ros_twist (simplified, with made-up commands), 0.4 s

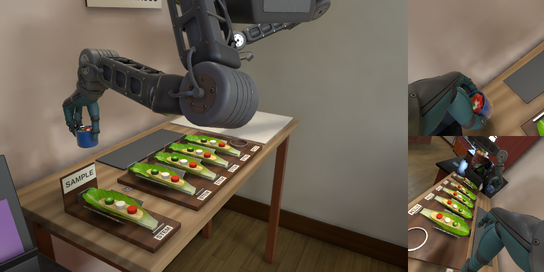R 263 -182 175, 12 0 -99, 8 100 1, 62, tips 15 -6 124, 15 99 125, 7 44 74, -10 40 66. L 316 309 163, 0 0 -100, -100 -8 0, 51, tips 15 -13 124, 24 -80 125, 6 -79 125, -10 -41 59. Base. Camera -430 745 479, 57 -73 -37, -78 -62 2

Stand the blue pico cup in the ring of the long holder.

right_twist: {linear: {x: 0.050, y: -0.195, z: 0.053}, angular: {x: 0.02, y: 0.22, z: -0.04}}
right_gripper: {position: 0.062}
right_thumb: {thumb_x: 0.000, thumb_y: 0.000, thumb_z: 0.000}
right_index: {index_x: 0.000, index_y: 0.000, index_z: 0.000}
right_middle: {middle_x: 0.000, middle_y: 0.000, middle_z: 0.000}
right_ring: {ring_x: 0.000, ring_y: 0.000, ring_z: 0.000}
left_twist: {linear: {x: -0.081, y: -0.225, z: 0.001}, angular: {x: -0.01, y: 0.00, z: -0.46}}
left_gripper: {position: 0.036}
left_thumb: {thumb_x: 0.000, thumb_y: 0.000, thumb_z: 0.000}
left_index: {index_x: 0.000, index_y: 0.000, index_z: 0.000}
left_middle: {middle_x: 0.000, middle_y: 0.000, middle_z: 0.000}
left_ring: {ring_x: 0.000, ring_y: 0.000, ring_z: 0.000}
cmd_vel: {linear: {x: 0.000, y: 0.000}, angular: {z: 0.000}}
